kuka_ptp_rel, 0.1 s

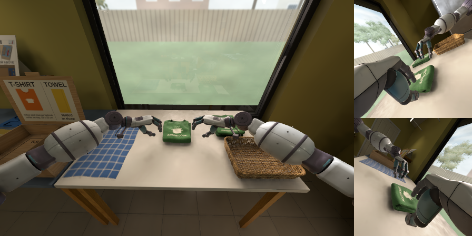R joints 79 51 -56 93 114 -38 -53, 795 -142 87, 22 45 -86, 38 77 50, 60, tips 21 18 153, 30 98 155, 5 99 154. L joints 82 50 -60 92 117 -38 -56, 798 132 81, 20 -46 -87, -36 79 -50, 28, tips 22 -34 153, 30 -82 155, 6 -82 154. Torso joints 412. Base. Head 0 35. Camera 233 0 581, 82 0 -57, 0 -100 0

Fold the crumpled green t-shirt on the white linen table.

R: PTP_REL {A1 0.04, A2 -0.01, A3 -0.14, A4 0.26, A5 -0.29, A6 0.21, A7 0.37}
R: GRIP(60.6)
L: PTP_REL {A1 -0.07, A2 -0.03, A3 -0.09, A4 0.20, A5 -0.19, A6 0.22, A7 0.18}
L: GRIP(34.3)
L: SET_thumb({thumb_x 0.0, thumb_y 4.0, thumb_z 0.0})
L: SET_index({index_x 0.0, index_y -3.0, index_z 0.0})
L: SET_middle({middle_x 0.0, middle_y -4.0, middle_z 0.0})
